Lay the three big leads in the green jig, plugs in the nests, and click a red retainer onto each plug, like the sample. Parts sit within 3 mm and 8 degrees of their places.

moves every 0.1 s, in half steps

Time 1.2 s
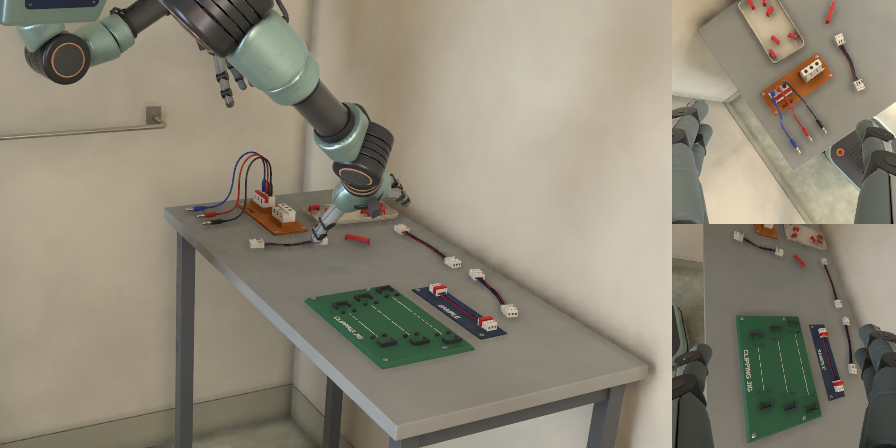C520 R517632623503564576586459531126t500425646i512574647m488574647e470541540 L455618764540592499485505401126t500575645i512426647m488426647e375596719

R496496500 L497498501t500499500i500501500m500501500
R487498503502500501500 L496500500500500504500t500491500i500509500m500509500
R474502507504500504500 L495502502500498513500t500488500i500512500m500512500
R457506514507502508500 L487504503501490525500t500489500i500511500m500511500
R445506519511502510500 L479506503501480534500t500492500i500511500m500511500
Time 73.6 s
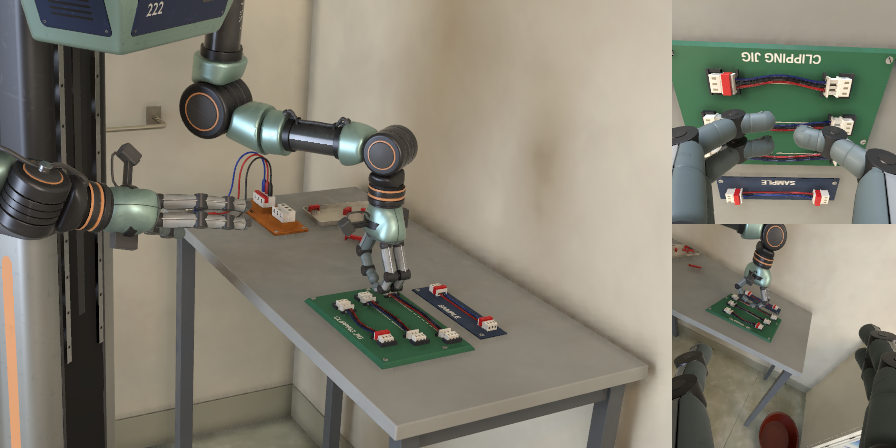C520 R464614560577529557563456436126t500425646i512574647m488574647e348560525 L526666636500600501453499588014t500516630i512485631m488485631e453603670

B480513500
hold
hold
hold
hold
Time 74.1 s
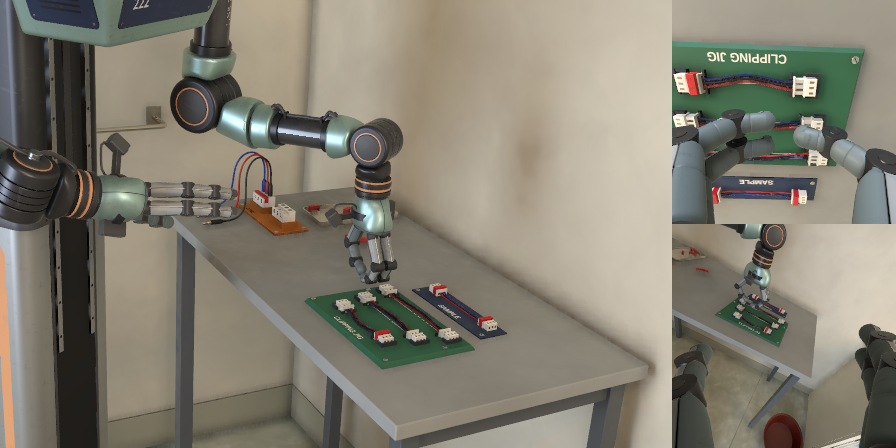C520 R461614565577529556563456436126t500425646i512574647m488574647e345561530 L523666641500600500453500588014t500516630i512485631m488485631e451603675

hold
hold
hold
hold
hold
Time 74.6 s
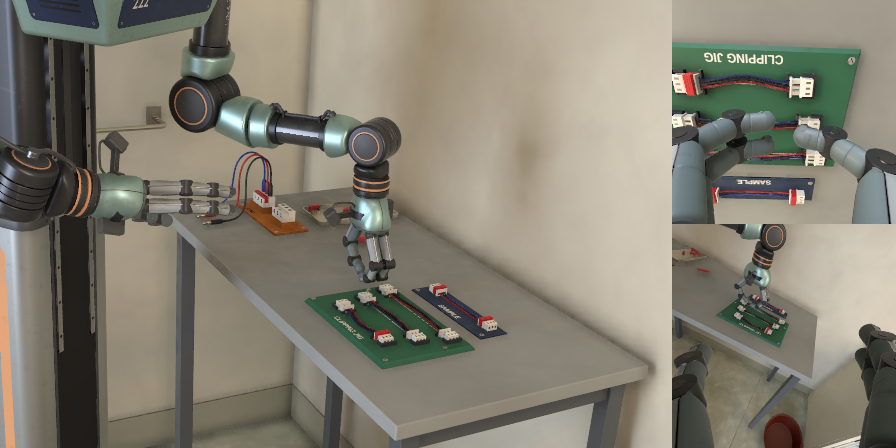C520 R460614566577529556563455437126t500425646i512574647m488574647e345560530 L522666643500600500453500588014t500516630i512485631m488485631e450603675

hold
L499484506497502494500
L495472520494504483500
L493474540492508470500
L492480558492514461500
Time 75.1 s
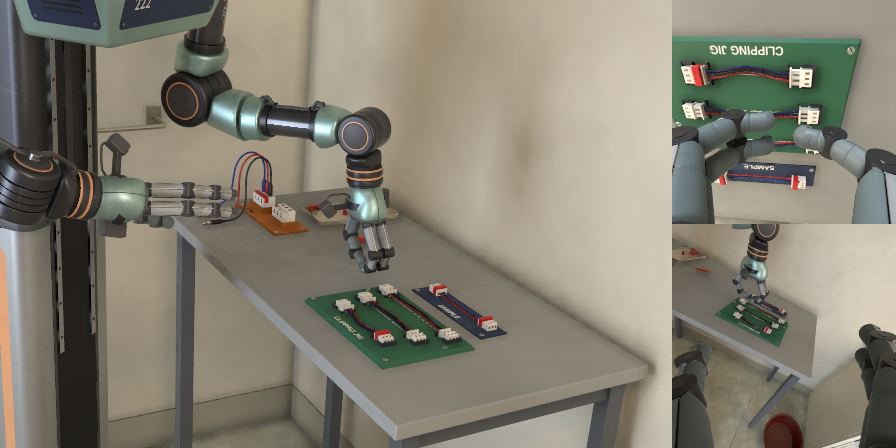C520 R461614565577529556563455437126t500425646i512574647m488574647e345560530 L522663644508600497455506589014t500516630i512485631m488485631e444601682

L490486582501522462500
L491490603512528463500
L493494616521530475500
L495498622528528491500
L495504624532528500500
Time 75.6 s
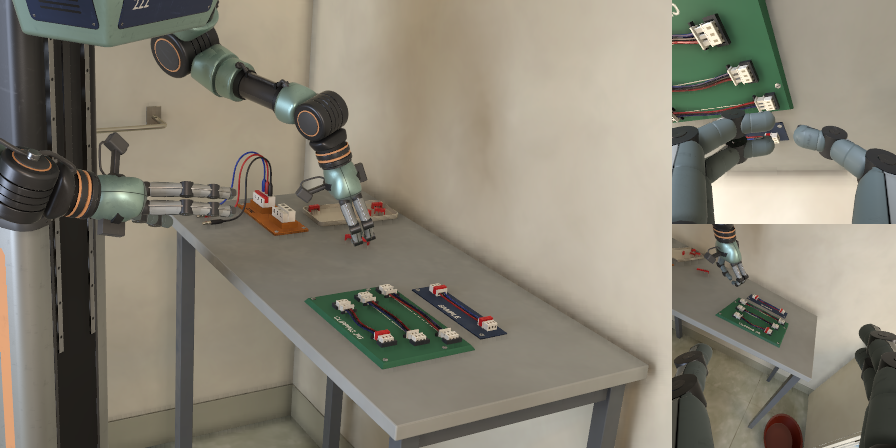C520 R460614566577529556563455437126t500425646i512574647m488574647e345560530 L520660672536593502481505598014t500516630i512485631m488485631e437585715

L496508627534528506500
L495510624532528509500
L495512624531528511500
L495516624526530515500
L494522623521532519500
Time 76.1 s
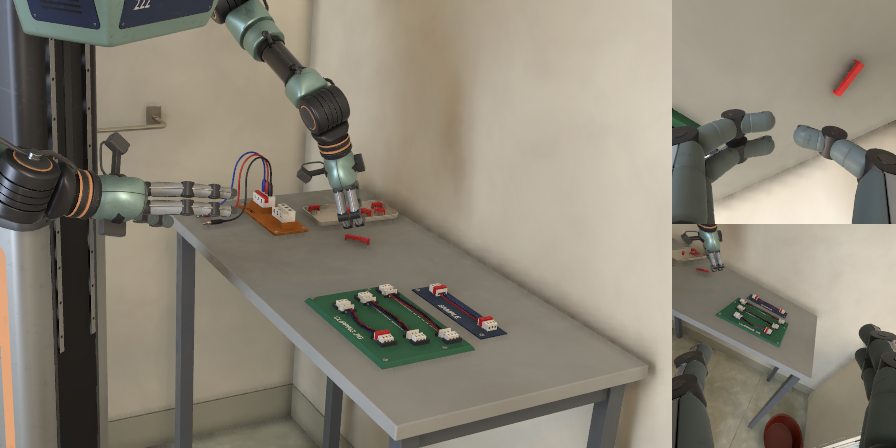C520 R460614566577529556563455437126t500425646i512574647m488574647e345560530 L519663706530594518509478597014t500516630i512485631m488485631e453562739

L496524606507530527500
L499526590493528535500
L502524568485522535500
L502524549480516530500
L500524528480512523500
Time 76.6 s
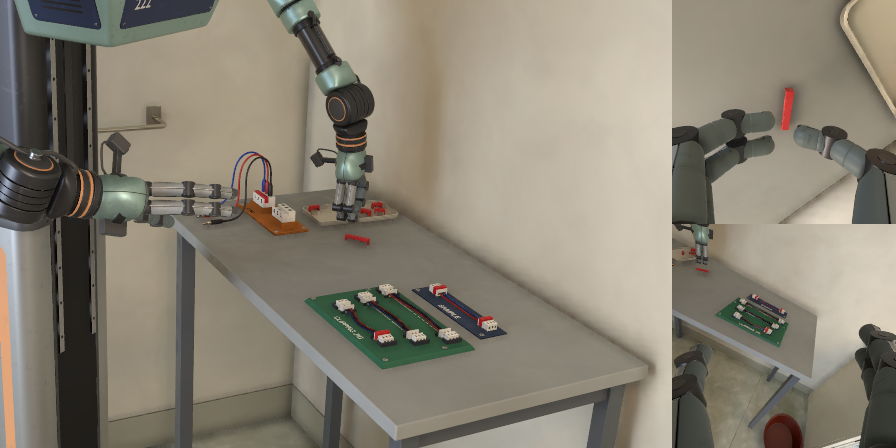C520 R461614566577529556563455437126t500425646i512574647m488574647e345560530 L518669727510599510535487593014t500516630i512485631m488485631e469550744

L500528516484508516500
L497522505491504508500
L497510498
hold
hold
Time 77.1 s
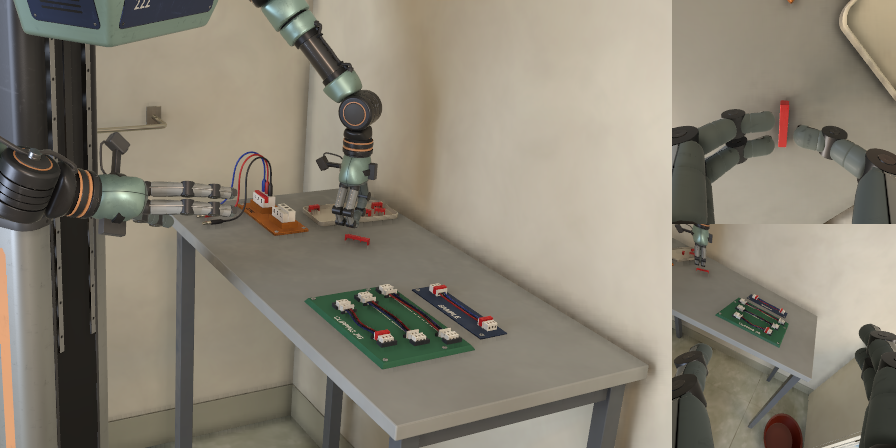C520 R460614566577529556563455437126t500425646i512574647m488574647e345560530 L518675730500600500540500592014t500516630i512485631m488485631e467556741

hold
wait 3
L499498497
hold
hold
L499490506507498495500
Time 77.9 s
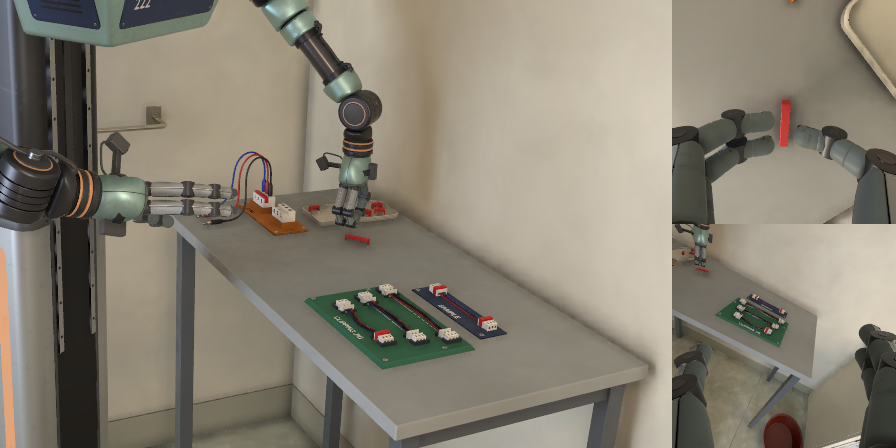C520 R460614566577529556563455437126t500425646i512574647m488574647e345560530 L518675729500600500540500592014t500516630i512485631m488485631e466556741

L496480514513494489500
L492478537516482484500
L488482560514470483500
L485488563503468495500
L484492556490470506500
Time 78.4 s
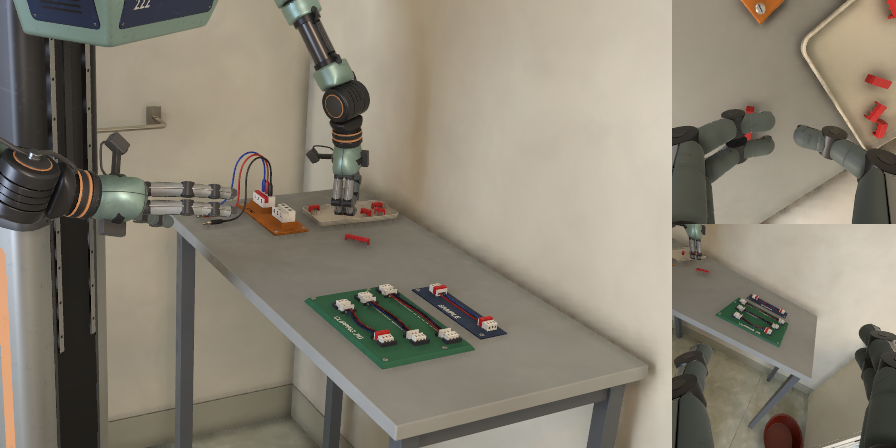C520 R460614566577529556563455437126t500425646i512574647m488574647e345560530 L515670740509599511522487597014t500516630i512485631m488485631e471544745

L486494552485474510500
L485494554484474512500
L473496567486460508500
L452498588491442504500
L437504586497434501500
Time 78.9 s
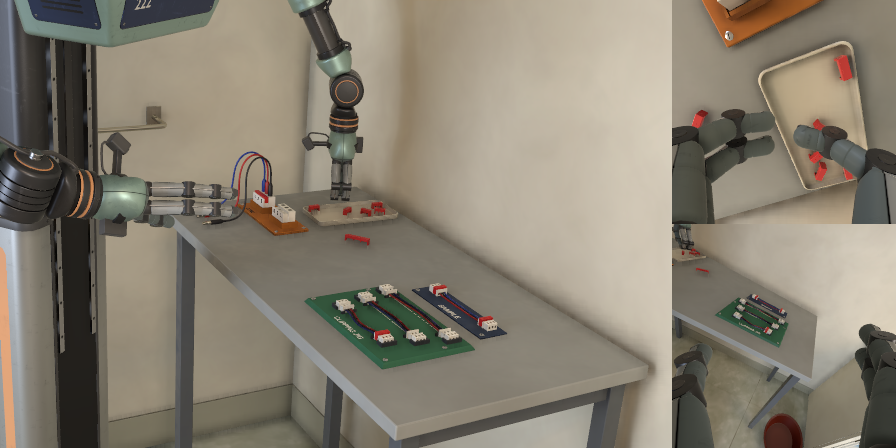C520 R461614566577529556563455437126t500425646i512574647m488574647e345560530 L509670758500600500489500599014t500516630i512485631m488485631e473541745

L436508572500434500500
L451516546500446500500
L469522521500462500500
L484518507502478501500
hold
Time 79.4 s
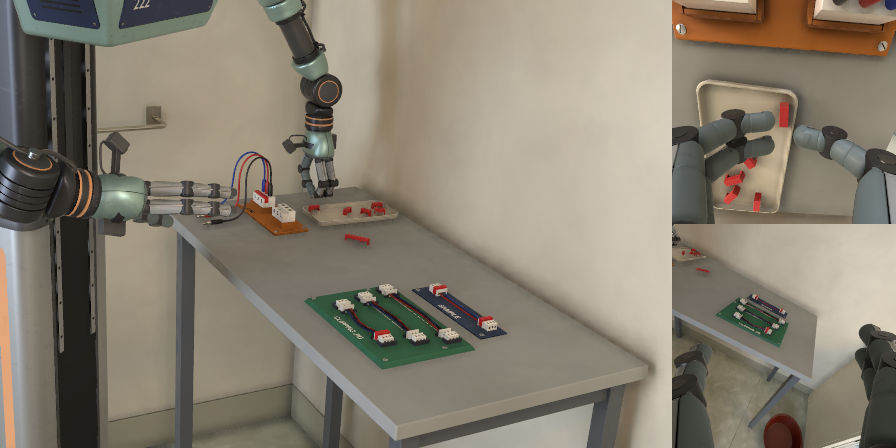C520 R460614566577529556563455437126t500425646i512574647m488574647e345560530 L497674769500600500448500586014t500516630i512485631m488485631e464548745

hold
hold
hold
L499512497500502500500
L499524497
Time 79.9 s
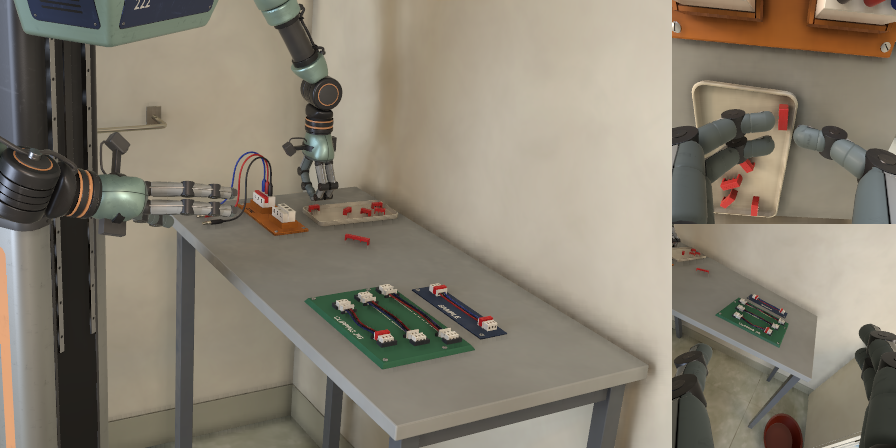C520 R460614566577529556563455437126t500425646i512574647m488574647e345560530 L497676769499600500449500586014t500516630i512485631m488485631e463550744

L501528498499502497500
L500520500
L499514497500500500500
L501506498
hold
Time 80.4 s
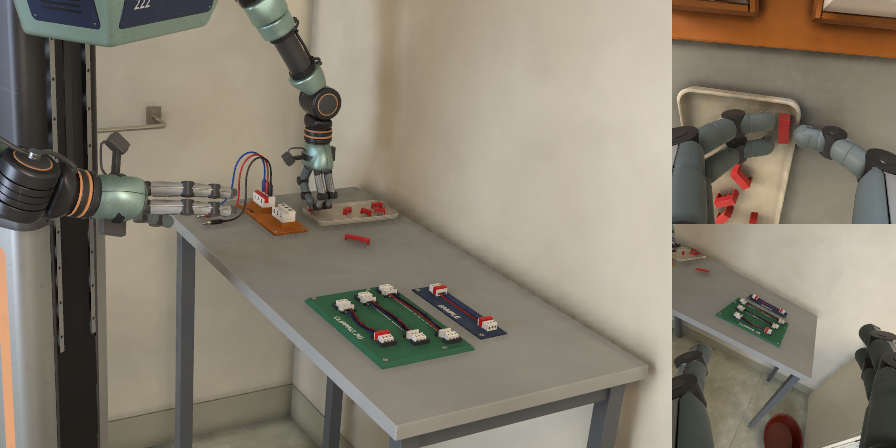C520 R460614566577529556563455437126t500425646i512574647m488574647e345560530 L497681769500600499449501586014t500516630i512485631m488485631e461557741

hold
Lt500494500i500504500m500505500
Li500505500
Lt500494500i500505500m500506500
Lt500496500i500505500m500506500
L499500497t500501500i500501500m500501500
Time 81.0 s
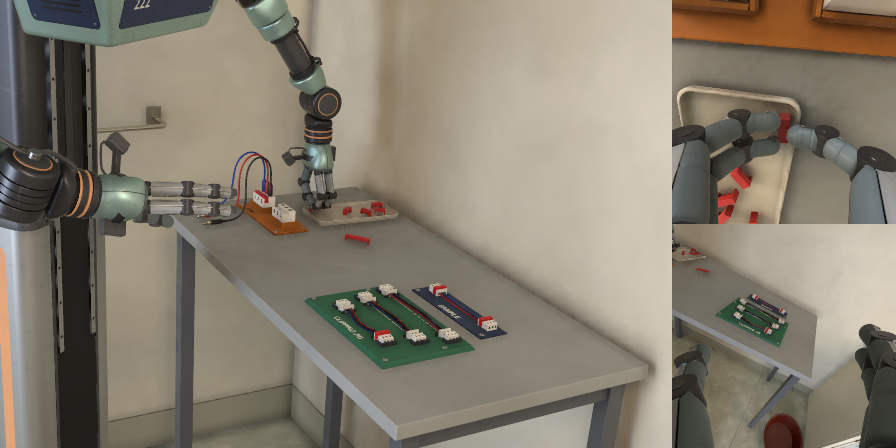C520 R460614566577529556563455437126t500425646i512574647m488574647e345560530 L497681769500600500449500586004t500511630i512489631m488490632e461557741

Lt500498497i500503498m500503497
Li500502498m500502497
L500500500t500496498i500503499m500503499
hold
hold
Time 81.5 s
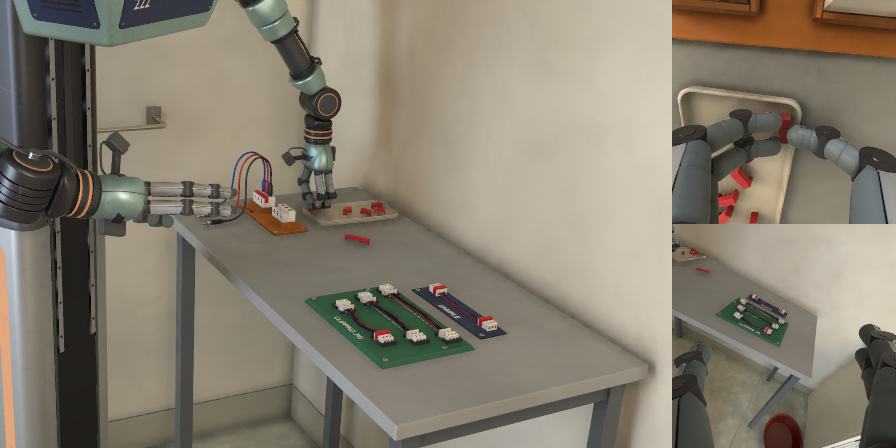C520 R460614566577529556563455437126t500425646i512574647m488574647e345560530 L497681769500600500449500586003t500511629i512490631m488491631e461557741

L500488500m500503499
L502476497
L511466472
L525462441t500496498i500503498m500504498
L534468409
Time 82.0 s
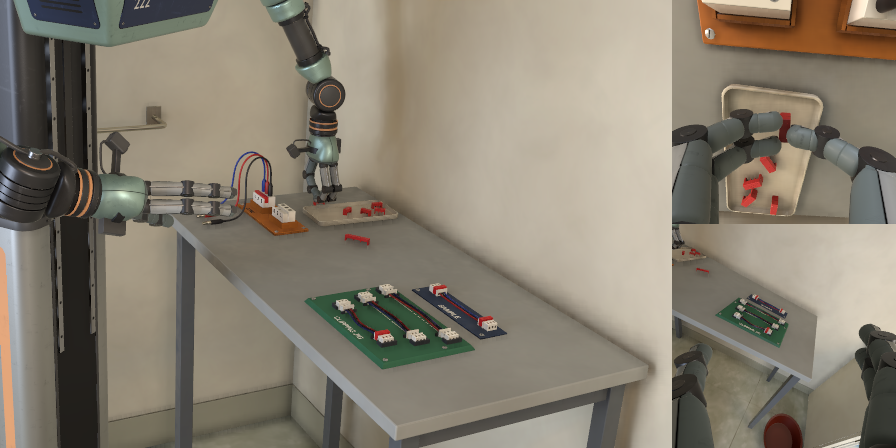C520 R460614566577529556563455437126t500425646i512574647m488574647e345560530 L501674761500600500449500586003t500511630i512491631m488491631e465547745

L538478395500502500500t500495497i500504498m500505498
L536486401504502498500
L532490417508500493500t500493496i500505497m500506497
L529492422512498491500
L533494411512500486500
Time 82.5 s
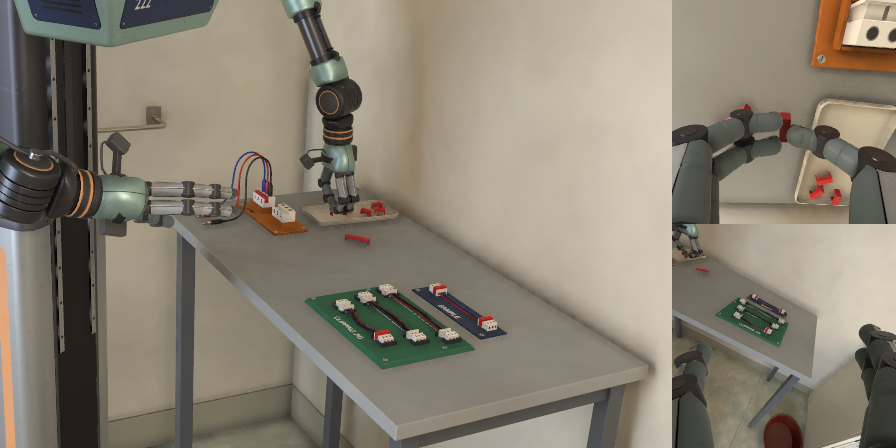C520 R461614566577529556563455437126t500425646i512574647m488574647e345560530 L510671737505600506450497587003t500511630i512491631m488491631e472542746

L537494399512500484500t500492495i500506497m500507496
L543492389511500481500
L545492385508500479500t500491494i500507496m500508495
L545494385503502479500
L543496386500504479500t500490493i500508495m500509495
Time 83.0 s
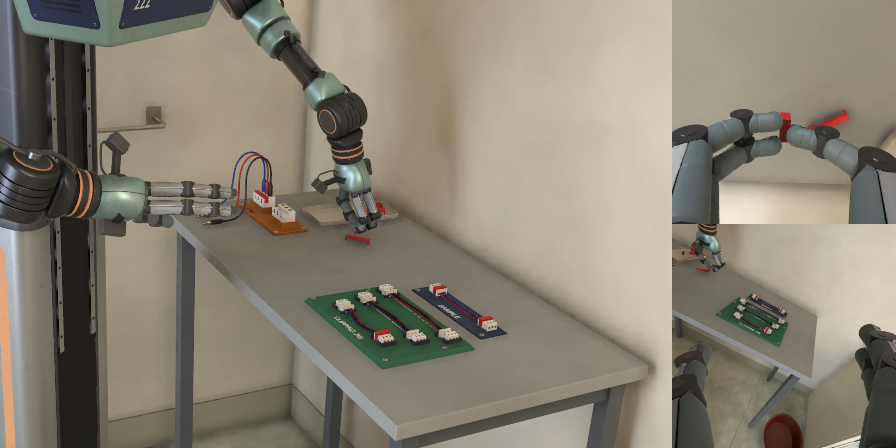C520 R460614566577529556563455437126t500425646i512574647m488574647e345560530 L520670711520597513450499587003t500511630i512491631m488491631e458563739

L544496384499504478500
L543498386494502478500
L543498386490502481500
L543498389487504486500
L545498390486504492500
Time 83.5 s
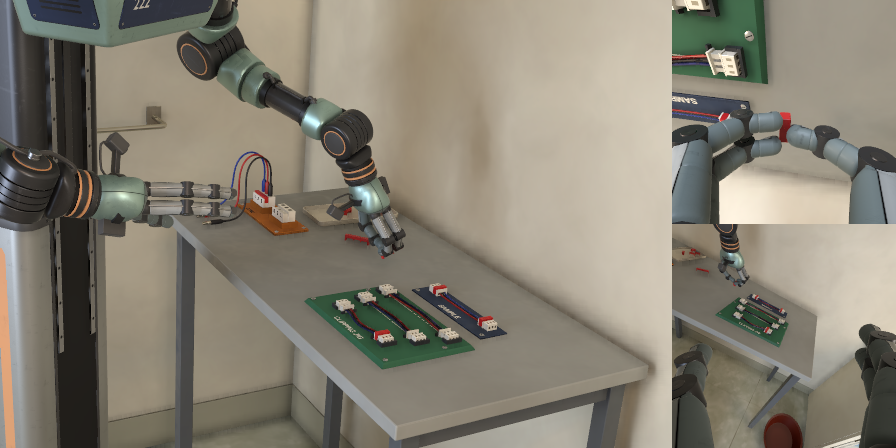C520 R460614566577529556563455437126t500425646i512574647m488574647e345560530 L534669678537593505454514588003t500511630i512491631m488491631e447587715

L546500388484504495500
L544502387484504500500
L544502387486504501500
L546502388487504506500
L547502386490504513500
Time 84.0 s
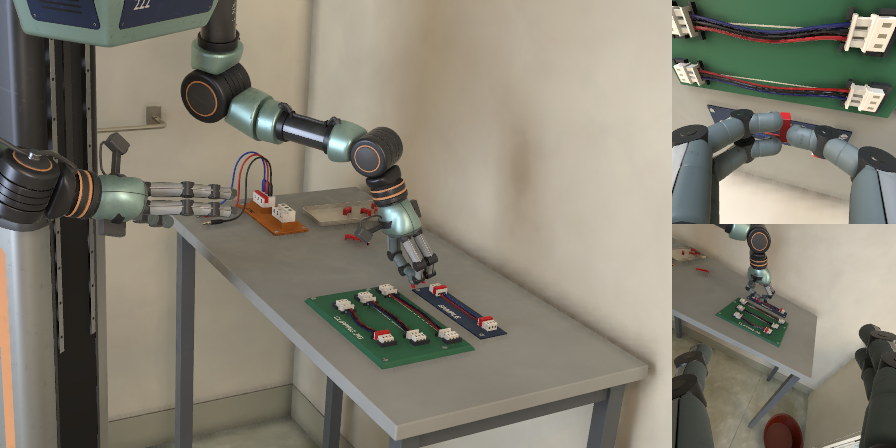C520 R460614566577529556563455437126t500425646i512574647m488574647e345560530 L546669648535593492456524587003t500511630i512491631m488491631e453601688

L547504391498502524500
L544508396503502532500
L540508410507502536500
L529510434511502536500
L519512458511500529500
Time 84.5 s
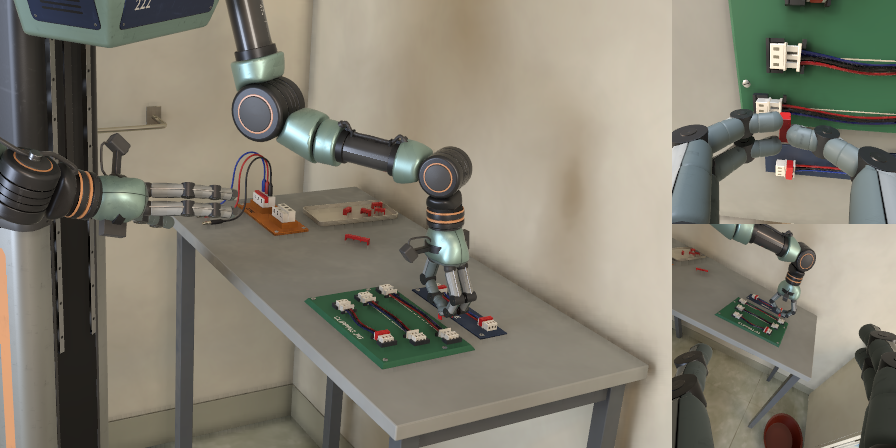C520 R461614565577529556563455436126t500425646i512574647m488574647e345560530 L555672625507600497453506588003t500511630i512491631m488491631e478601661

L510514478508500518500
L502510492504500509500
hold
hold
L498500503500500500500
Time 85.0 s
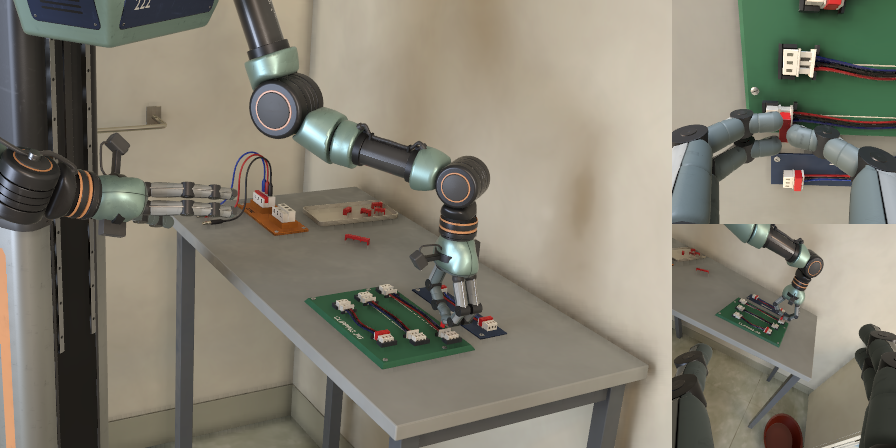C520 R460614566577529556563455437126t500425646i512574647m488574647e345560530 L556674623501600500453501588003t500511630i512491631m488491631e485598655

hold
hold
L499502502
L499506502499500502500
L499510502
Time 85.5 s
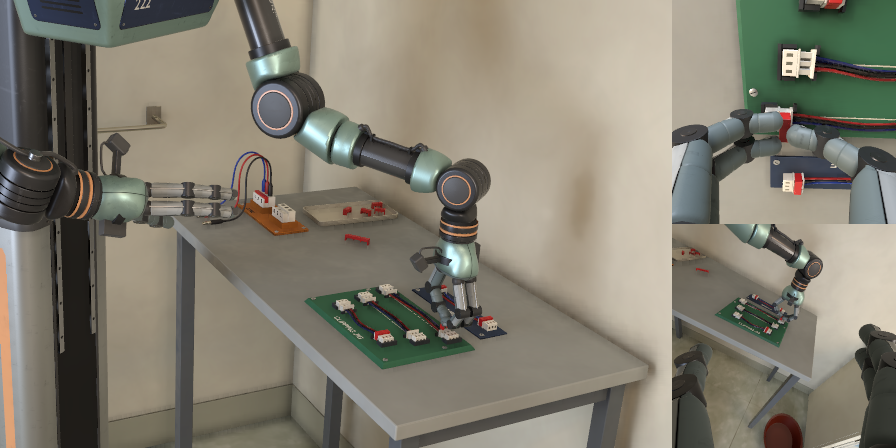C520 R461614566577529556563455437126t500425646i512574647m488574647e345560530 L556675623500600500453500588003t500511630i512491631m488491631e486598655

L499510502
L499510502
L499508502
L499508502
hold
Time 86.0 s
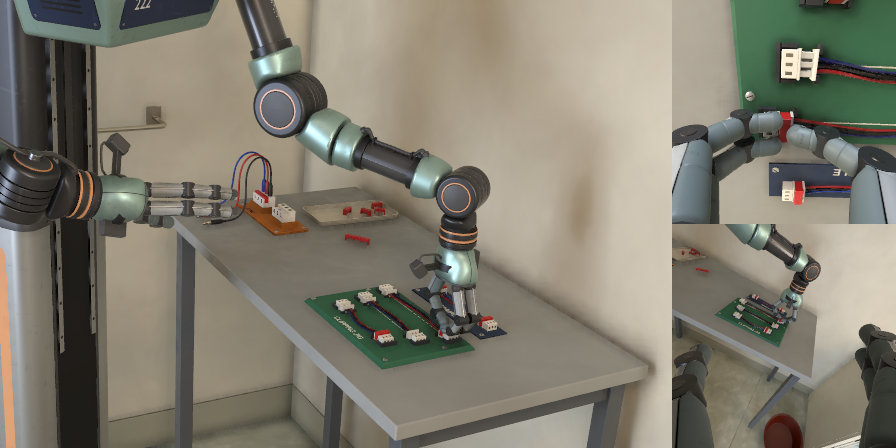C520 R461614566577529556563455437126t500425646i512574647m488574647e345560530 L556678623499600500453500588003t500511630i512491631m488491631e487597655

hold
hold
hold
hold
L498500503
hold
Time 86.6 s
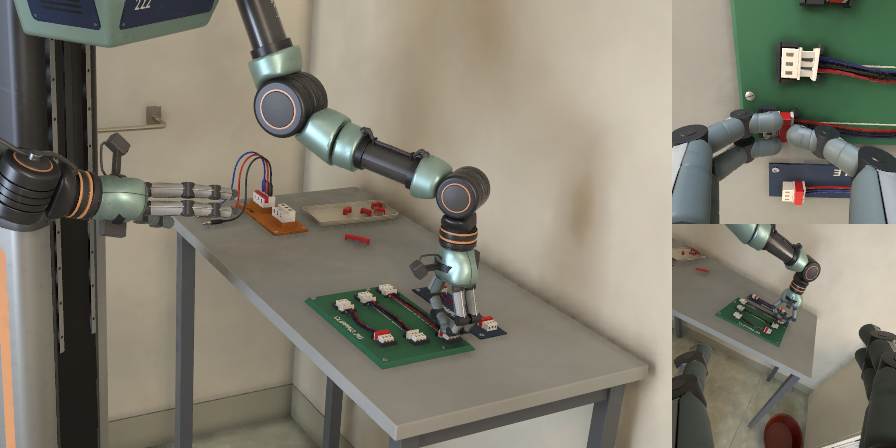C520 R461614566577529556563455437126t500425646i512574647m488574647e345560530 L556678623500600500453500588003t500511630i512491631m488491631e487597655

hold
L498502503
L499508502t500485489i500511493m500512492
L499512502t500482487i500514492m500515491
L498514503
L498514503m500516490
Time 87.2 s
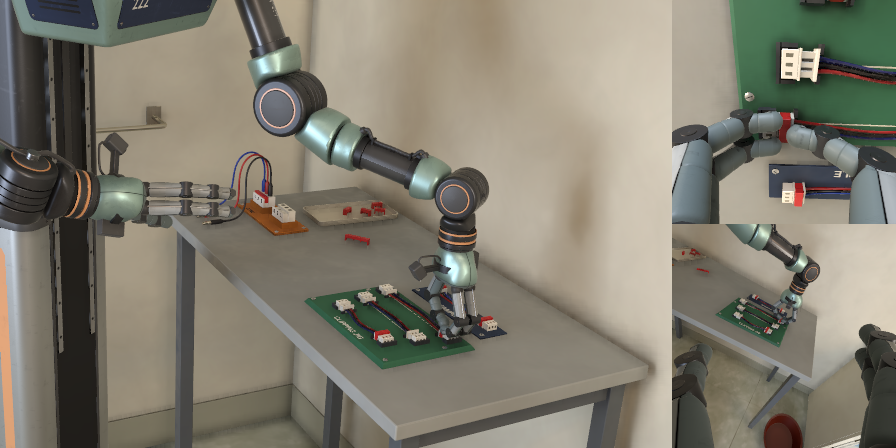C520 R460614566577529556563455437126t500425646i512574647m488574647e345560530 L556679623500600499453501588003t500511630i512491631m488491631e487597655

hold
hold
L498506503
L498500503t500486491i500511494m500512493
L498498503t500495497i500504498m500504498
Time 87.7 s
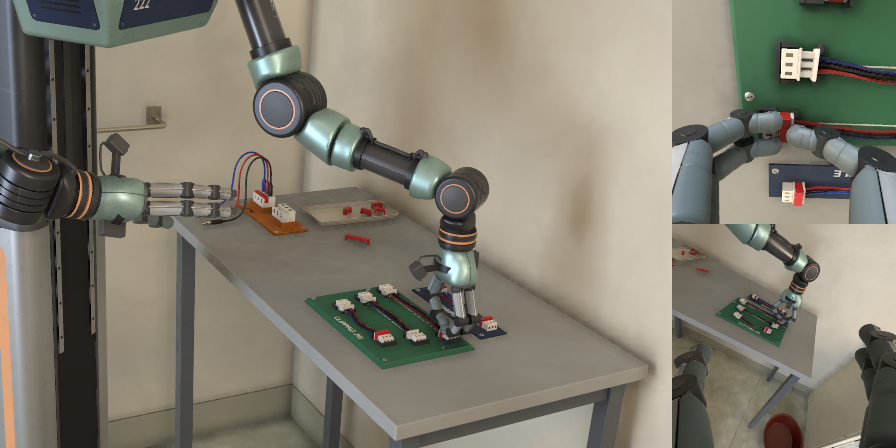C520 R461614565577529556563455437126t500425646i512574647m488574647e345560530 L556679623500600500453500588003t500511630i512491631m488491631e487597655

Lt500501500i500499500m500499500
Lt500503500i500498500m500498500
Lt500504500i500496500m500496500
Lt500505500i500495500m500495500
Lm500495500
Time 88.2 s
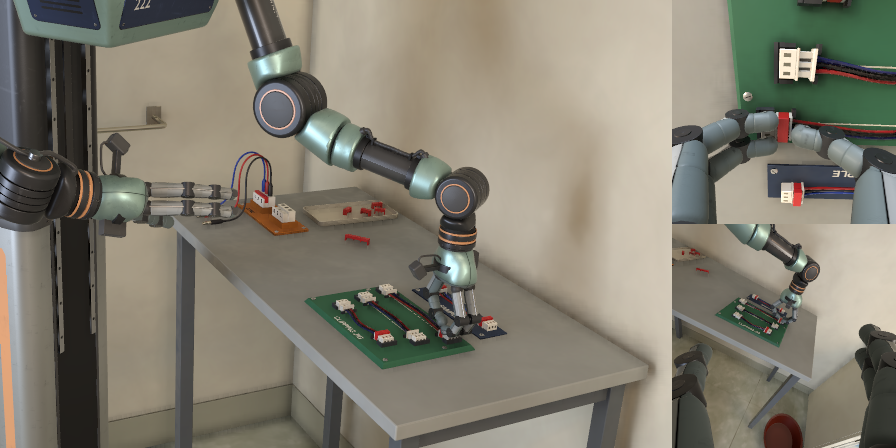C520 R461614566577529556563455437126t500425646i512574647m488574647e345560530 L556679623500600500453500588011t500515630i512487631m488487631e487597655

Lm500497500
hold
hold
L499496502
L499488502
L498476503501500498500
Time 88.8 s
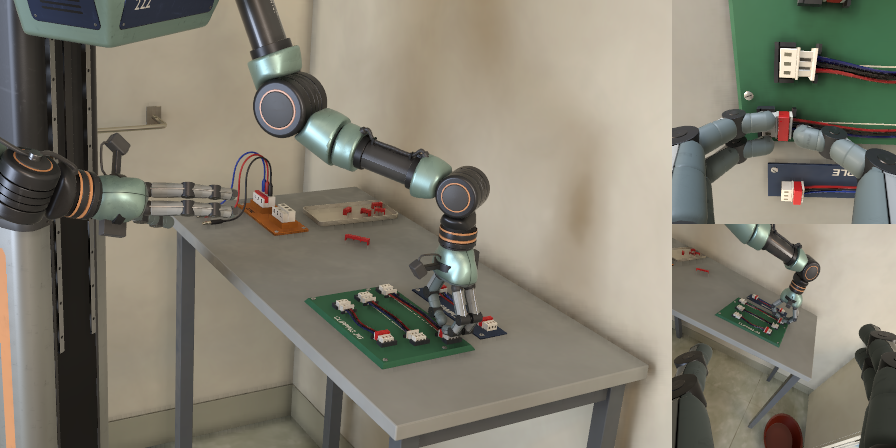C520 R461614566577529556563455437126t500425646i512574647m488574647e345560530 L556678623500600500453500588014t500516630i512485631m488485631e487597655

L495466516495494488500
L487462534490482478500
L477466563483460469500
L472472585479442465500
L466480603477428468500
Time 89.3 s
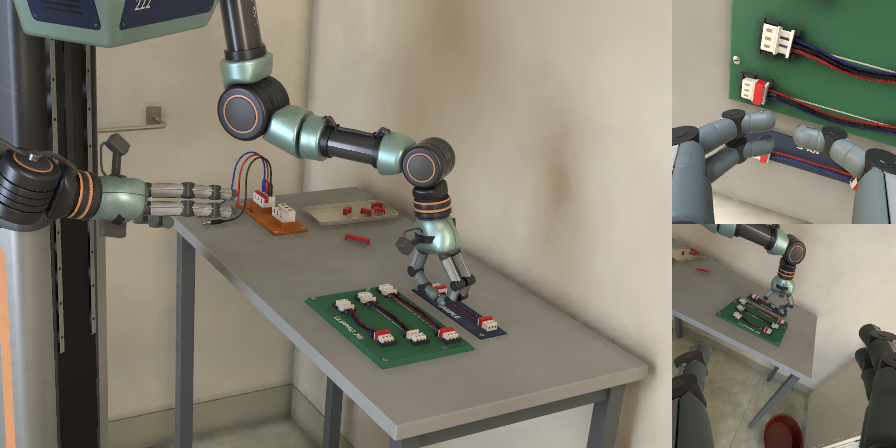C520 R460614566577529556563455437126t500425646i512574647m488574647e345560530 L553669634521597492434520572014t500516630i512485631m488485631e468603671

L465484614477422475500
L465488616479420484500
L466490619480418491500
L466492623481416496500
L466494623484418500500
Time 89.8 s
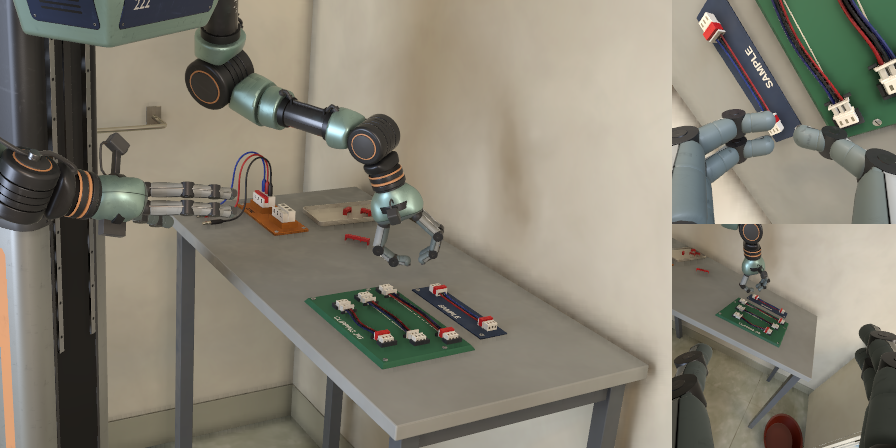C520 R460614566577529556563455437126t500425646i512574647m488574647e345560530 L544666665539592498408539506014t500516630i512485631m488485631e452596703

L465494625485418503500
L467496626484416504500
L468496624483416509500
L469498623483418513500
L468498624482416515500
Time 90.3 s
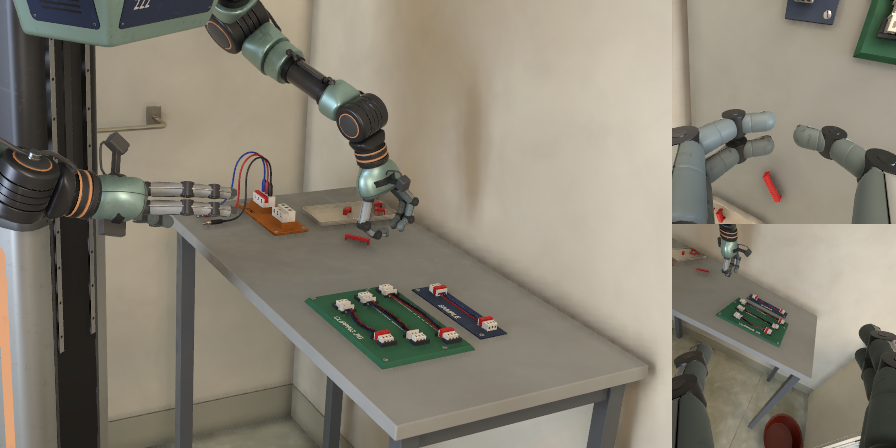C520 R460614566577529556563455437126t500425646i512574647m488574647e345560530 L534665699529595511429529436014t500516630i512485631m488485631e458574731

L470500621482418515500
L469500623481416512500
L471500615482418511500
L469502609483420513500
L471502606483422513500
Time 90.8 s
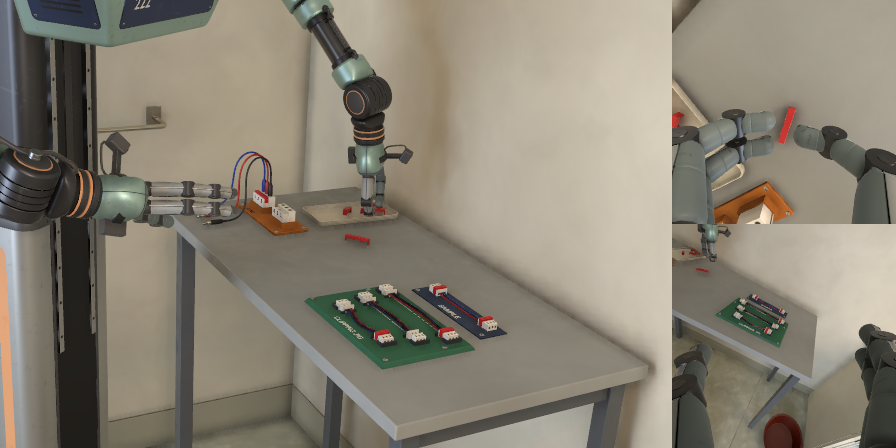C520 R460614566577529556563455437126t500425646i512574647m488574647e345560530 L526666730509599508490509401014t500516630i512485631m488485631e475546744

L473504602484422512500
L474504605485420510500
L473508600490418506500
L470510591497418501500
L473514579501422498500
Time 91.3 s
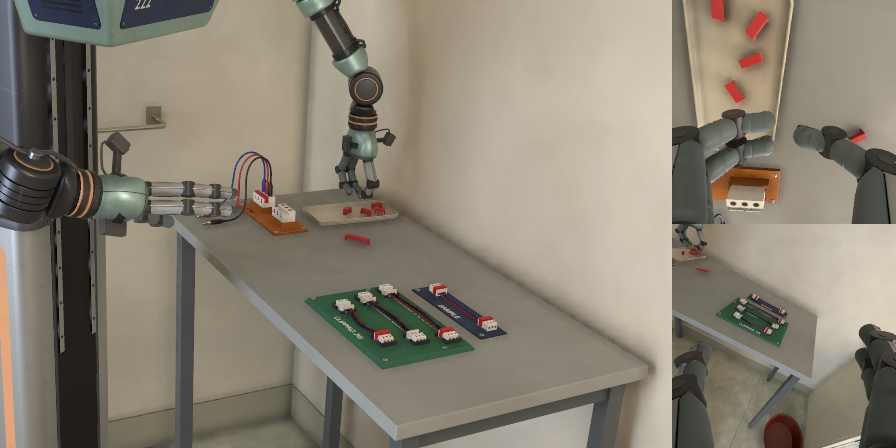C520 R461614566577529556563455437126t500425646i512574647m488574647e345560530 L519668756500600500558500419014t500516630i512485631m488485631e475544744

L478516570504428498500
L484524551503444499500
L491528532499462502500
L495522513496480502500
hold
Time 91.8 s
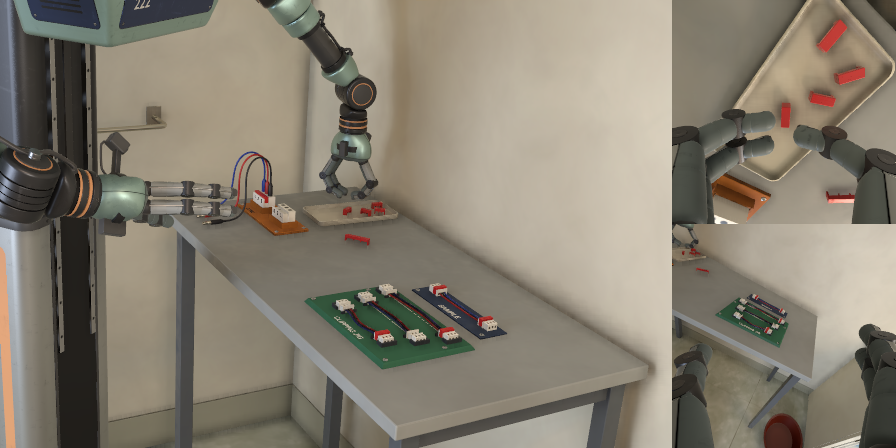C520 R460614566577529556563455437126t500425646i512574647m488574647e345560530 L515674769500600500588500452014t500516630i512485631m488485631e470557740

hold
hold
L501498498
hold
L501510498501500498500
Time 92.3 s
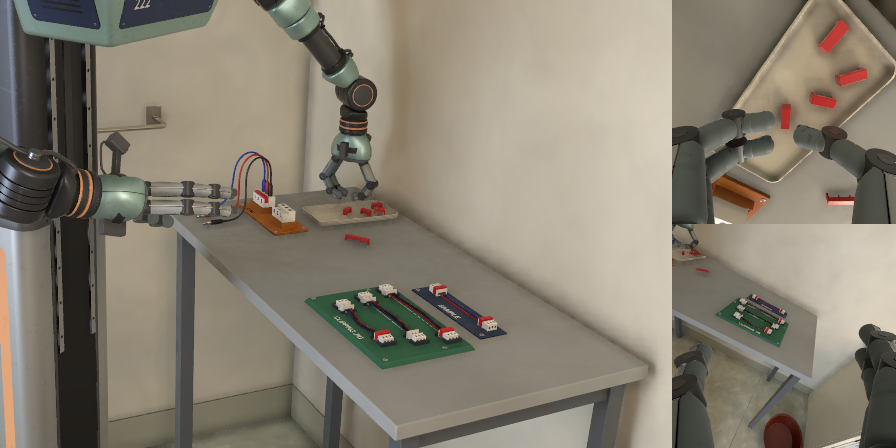C520 R460614566577529556563455437126t500425646i512574647m488574647e345560530 L515674769499600500588500452014t500516630i512485631m488485631e470558740

L502522497501498498500
L500526496
L499522497
L499514497
L501508498
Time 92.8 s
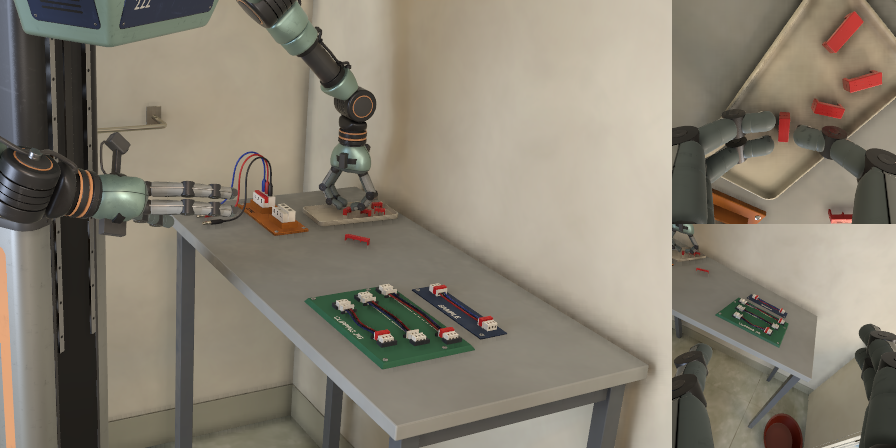C520 R460614566577529556563455437126t500425646i512574647m488574647e345560530 L516680768500600500588500453014t500516630i512485631m488485631e470565736

hold
hold
Lt500496500i500503500m500503500
Lt500494500i500505500m500506500
Li500505500
Lt500496500i500505500m500506500
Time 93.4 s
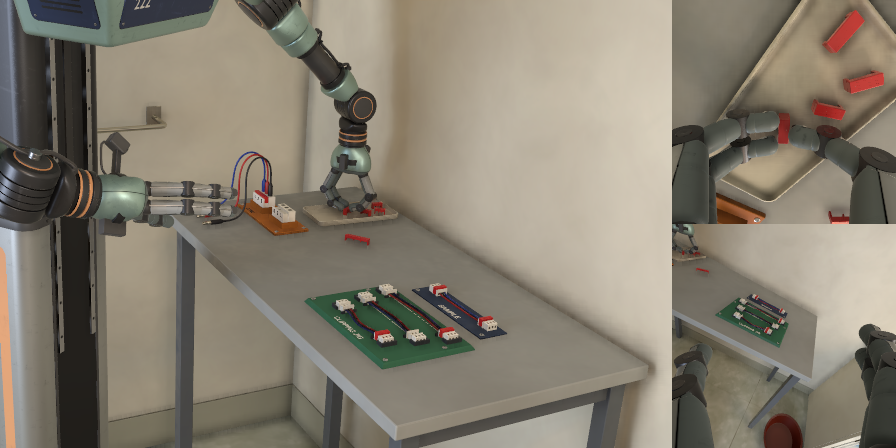C520 R460614566577529556563455437126t500425646i512574647m488574647e345560530 L516681768500600500588500453005t500512630i512489631m488489631e470566736

L498498499t500501500i500501500m500506500
Lt500499498i500502498m500503498
Lt500497497i500503498
Lt500495498m500502498
hold
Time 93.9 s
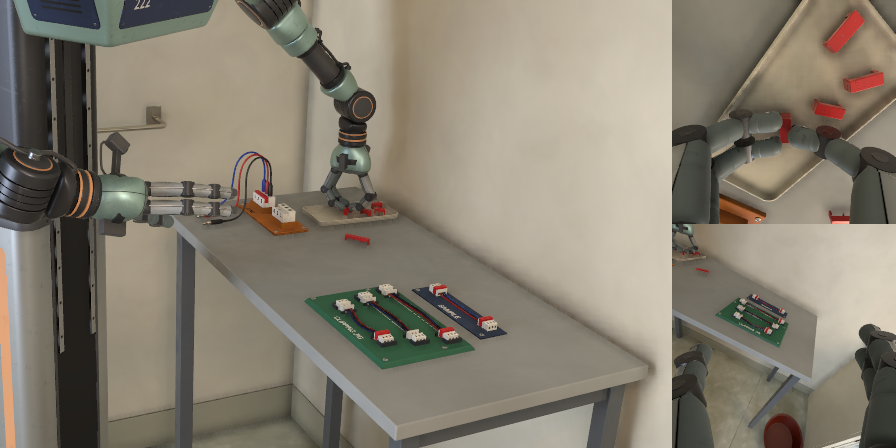C520 R460614566577529556563455437126t500425646i512574647m488574647e345560530 L516681768500600500588500453004t500512629i512490630m488491631e470566736

hold
L500488500i500503499
L501474498501502498500
L506462478506514497500
L509454452509530496500t500496497i500504499m500504498
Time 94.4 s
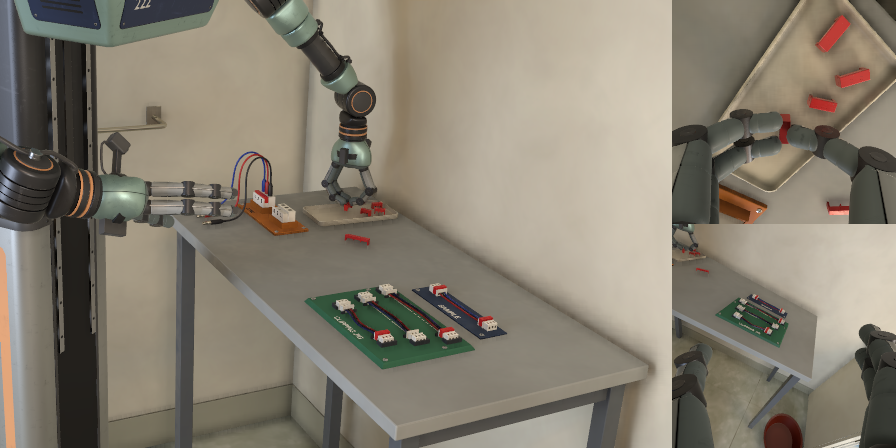C520 R461614566577529556563455437126t500425646i512574647m488574647e345560530 L516676767501600502587500450003t500511630i512491631m488491631e469559740

L512460419503552499500
L515472398495568504500t500494496i500504498m500505497
L520480389495578504500
L521484387502580501500t500493496i500505497m500506497
L518488384509580496500
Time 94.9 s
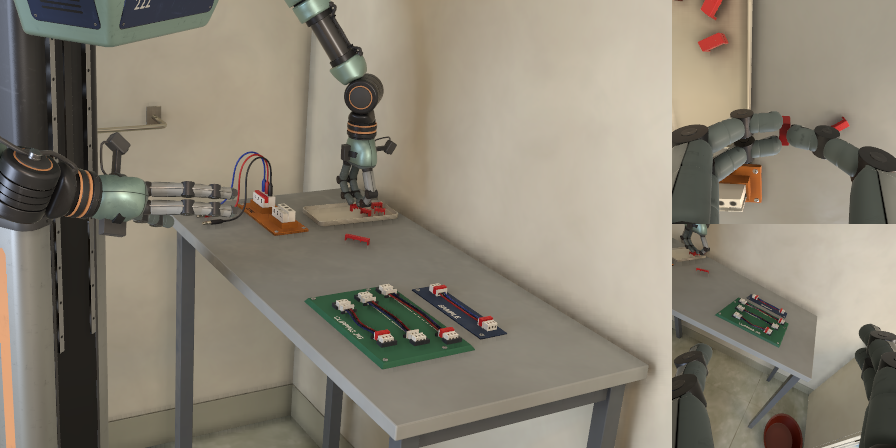C520 R461614566577529556563455437126t500425646i512574647m488574647e345560530 L520669741502600502542501409003t500511630i512491631m488491631e474546744

L517490385512578491500t500492495i500506496m500507496
L518490381516580488500
L519492382517578487500
L522494381515578486500t500491494i500507496m500508496
L521494379515580486500
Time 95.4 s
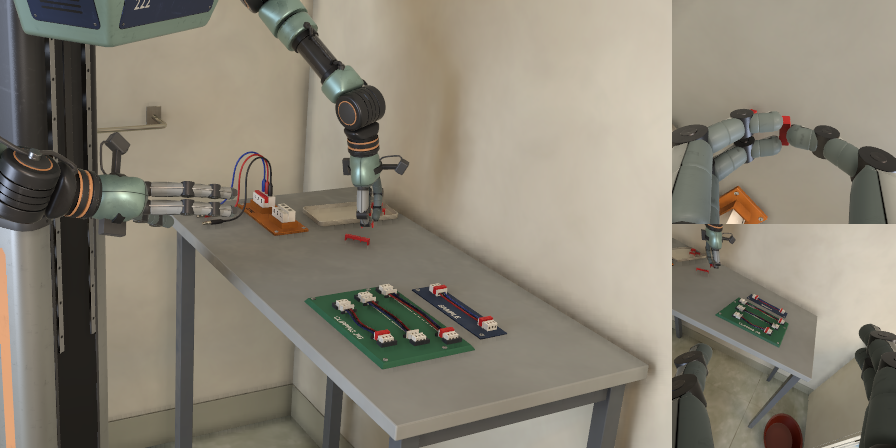C520 R460614566577529556563455437126t500425646i512574647m488574647e345560530 L526667711516598510473514405003t500511630i512491631m488491631e463562739

L522496374517582487500t500490493i500508495m500509495
L521498379517580487500
L521498376516582484500
L520498378515582486500
L520500380515584490500
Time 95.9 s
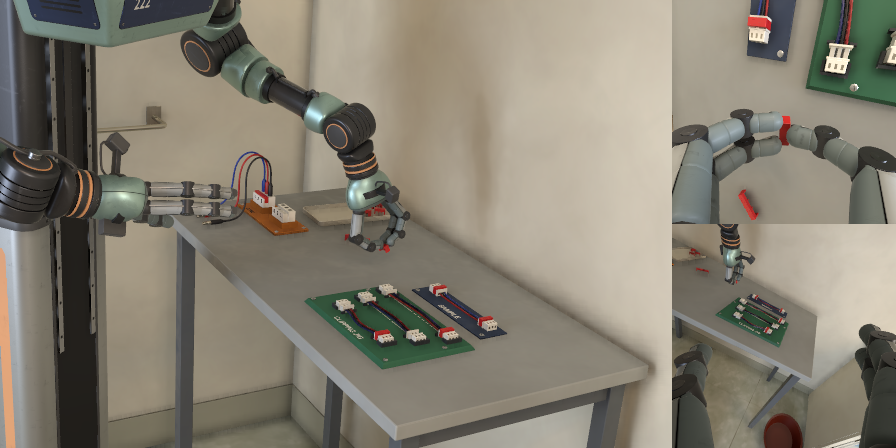C520 R460614566577529556563455437126t500425646i512574647m488574647e345560530 L532667678535594505419533451003t500511630i512491631m488491631e447588714

L522502381513584494500
L522504386515582497500
L522506386517584498500
L523506388519584504500
L520506396520580509500
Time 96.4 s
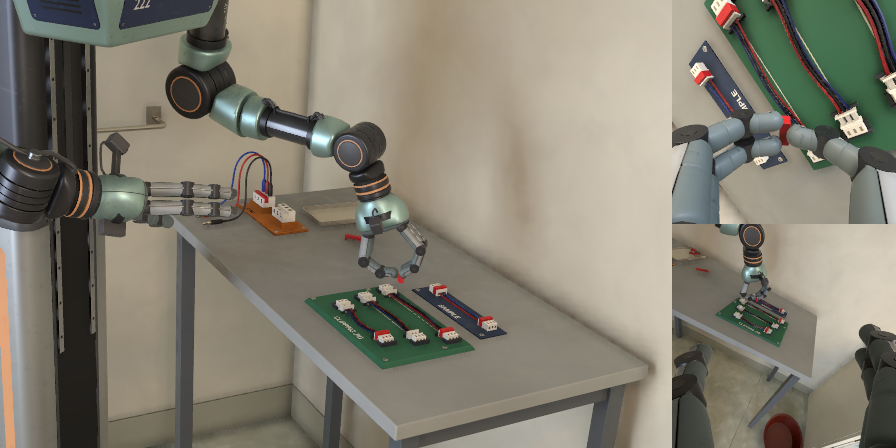C520 R460614566577529556563455437126t500425646i512574647m488574647e345560530 L538668647535593491410536523003t500511630i512491631m488491631e447601686

L520506401522580515500
L519510407524580518500
L518512420523576525500
L516514433522570529500
L513518454520552525500
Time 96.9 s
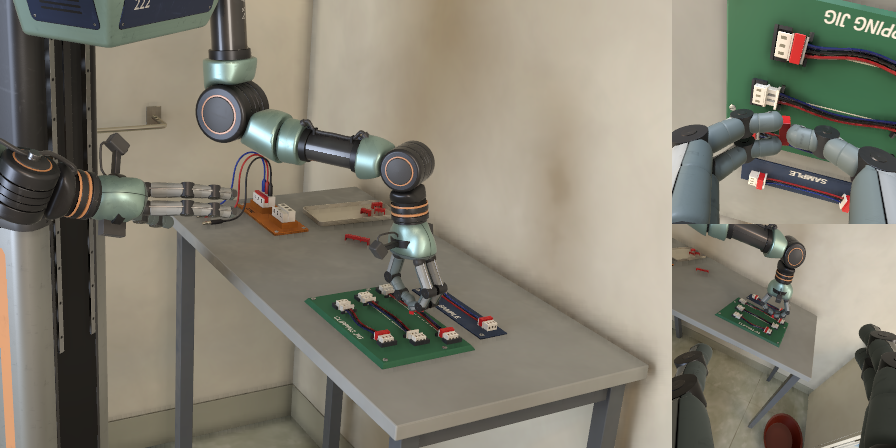C520 R460614565577529556563455436126t500425646i512574647m488574647e345560530 L542671624510599495444510582003t500511630i512491631m488491631e465603660

L506524473512532519500
L501518491506516510500
L498506499501506505500
hold
hold
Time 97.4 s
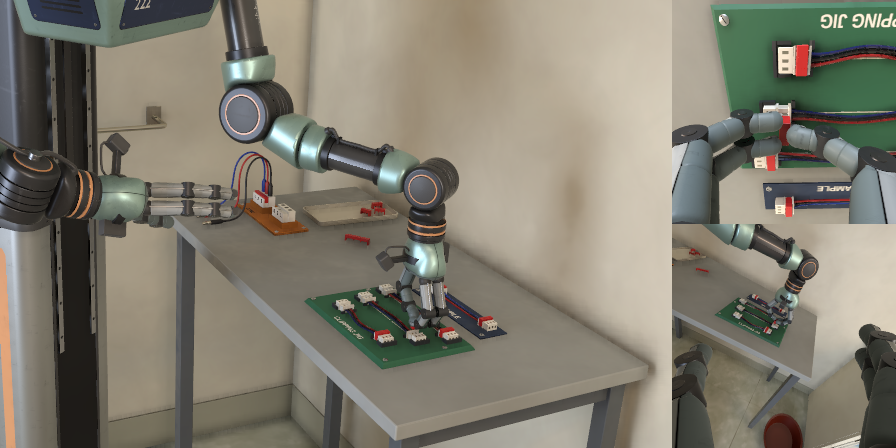C520 R461614566577529556563455437126t500425646i512574647m488574647e345560530 L543675620500600500457500590003t500511630i512491631m488491631e473601654

hold
hold
hold
L502500501
hold
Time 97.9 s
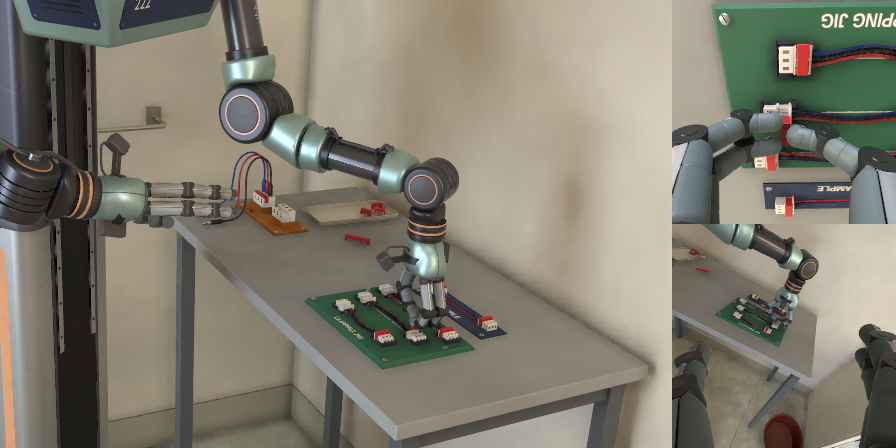C520 R461614565577529556563455437126t500425646i512574647m488574647e345560530 L543675620500600500457500590003t500511630i512491631m488491631e473601654

hold
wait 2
L494502499500496500500
L490502497500492500500
L489504496500492500500
L494506499
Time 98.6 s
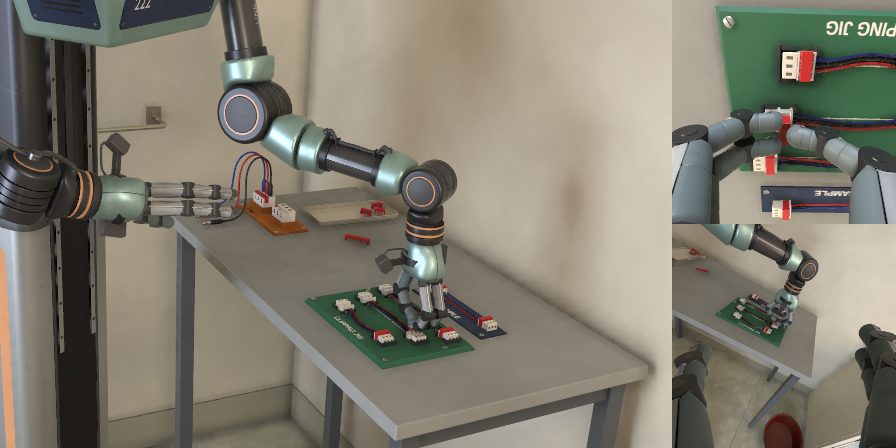C520 R461614566577529556563455437126t500425646i512574647m488574647e345560530 L542675619500600500454500589003t500511630i512491631m488491631e473601654

L497510501498498499500
L499510502
L499510502
L499506502
hold
